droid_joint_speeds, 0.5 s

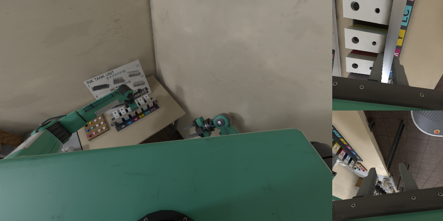R joints -21 24 -4 130 -121 86 -101, 316 -160 185, 4 67 -74, -82 -40 -41, 44. L joints 43 34 -67 89 52 -83 -12, 559 186 101, 0 0 -100, -88 -47 0, 17. Torso joints 855. Base. Head -6 61. Camera 120 -7 828, 49 -5 -87, -11 -99 0

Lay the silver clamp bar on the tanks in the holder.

[0.00, 0.00, 0.00, 0.00, 0.00, 0.00, 0.00, 0.60, 0.00, 0.00, 0.00, 0.00, 0.00, 0.00, 0.00, 0.74, 0.000, 0.000, 0.000, 0.000, 0.00, 0.00]
